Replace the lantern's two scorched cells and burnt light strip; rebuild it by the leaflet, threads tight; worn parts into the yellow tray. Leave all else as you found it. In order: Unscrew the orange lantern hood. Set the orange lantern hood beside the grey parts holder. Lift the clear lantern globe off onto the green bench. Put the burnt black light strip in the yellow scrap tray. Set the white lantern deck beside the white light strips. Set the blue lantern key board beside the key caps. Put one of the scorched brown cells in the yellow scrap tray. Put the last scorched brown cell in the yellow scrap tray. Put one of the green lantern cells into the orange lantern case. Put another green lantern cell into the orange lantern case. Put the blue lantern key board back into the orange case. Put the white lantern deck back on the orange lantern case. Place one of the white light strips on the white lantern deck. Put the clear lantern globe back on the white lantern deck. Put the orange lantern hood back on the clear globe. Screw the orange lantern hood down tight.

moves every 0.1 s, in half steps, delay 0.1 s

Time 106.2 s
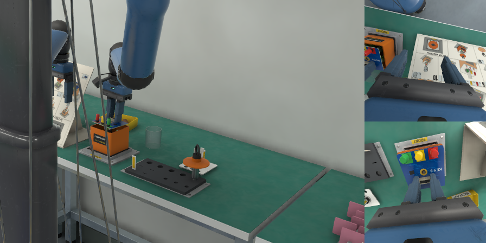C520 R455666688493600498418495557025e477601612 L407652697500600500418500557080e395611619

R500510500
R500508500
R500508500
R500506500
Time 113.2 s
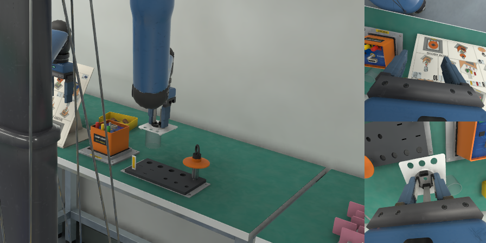C520 R491661675501600500418500558041e488608595 L407652696500600500418500557080e395611620

R400486524
R398492524
R398496524
R407498523
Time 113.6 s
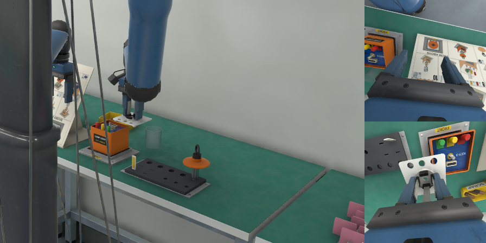C520 R469658681500600500418500557041e482606601 L407652697500600500418500557080e395611619

R419502520
R444516513
R467528508
R486520502
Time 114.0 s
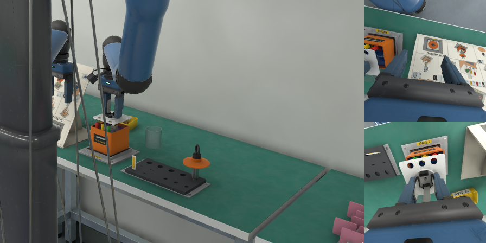C520 R453660685500600500418500557041e476603607 L407652697500600500418500557080e395611619

hold
hold
hold
R500500500500498498500
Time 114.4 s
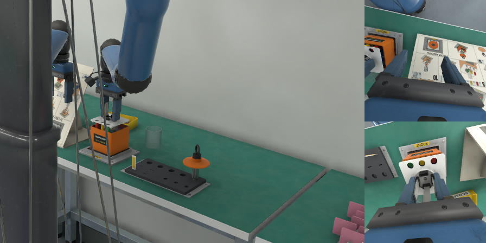C520 R452662685500600500418500557041e475602608 L407652697500600500418500557080e395611619

R502502500
R502506500
R502510500
R500510500
